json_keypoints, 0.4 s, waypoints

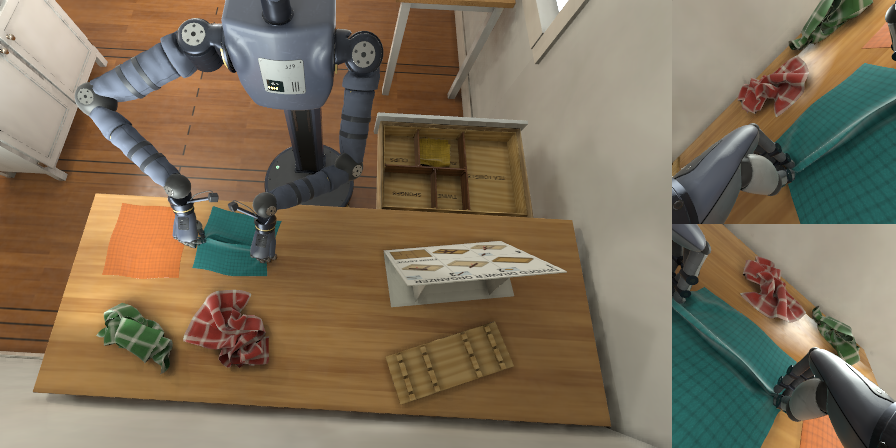R 537 -286 174, 2 1 -100, 100 -1 2, 0, tips 14 37 125, 21 51 126, 4 49 126, -13 47 121, -27 49 109. L 574 -69 172, 0 0 -100, -98 19 0, 0, tips 15 -39 125, 22 -51 126, 4 -48 125, -13 -47 122, -28 -49 109. Base. Camera 790 173 1202, -30 0 -95, -4 100 1
{"right": {"points": [533.8, -286.4, 293.7, 526.8, -285.7, 173.5, 546.8, -285.9, 174.0], "thumb": [14.5, 37.0, 124.8], "index": [21.1, 50.9, 125.5], "middle": [3.7, 49.1, 125.6], "ring": [-12.8, 47.4, 121.4], "little": [-27.4, 49.1, 109.2]}, "left": {"points": [573.7, -68.9, 291.8, 563.8, -67.3, 171.8, 583.4, -71.0, 171.8], "thumb": [15.4, -38.7, 124.8], "index": [21.6, -51.0, 125.9], "middle": [4.0, -48.4, 124.9], "ring": [-12.7, -47.3, 121.8], "little": [-27.6, -49.3, 109.4]}, "base": [0.0, 0.0, 0.000]}

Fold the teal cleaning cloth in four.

{"right": {"points": [531.7, -286.5, 313.5, 524.6, -285.9, 193.3, 544.6, -286.1, 193.8], "thumb": [16.8, 53.0, 119.4], "index": [19.6, 40.6, 121.5], "middle": [4.0, 45.1, 123.4], "ring": [-12.8, 47.8, 121.4], "little": [-27.1, 49.3, 109.0]}, "left": {"points": [572.0, -68.8, 312.0, 562.2, -67.2, 192.0, 581.9, -70.9, 192.1], "thumb": [16.3, -53.2, 119.8], "index": [20.7, -42.2, 123.1], "middle": [4.1, -45.4, 123.9], "ring": [-12.7, -48.0, 121.7], "little": [-27.6, -49.2, 109.4]}, "base": [-0.2, 0.0, 0.000]}
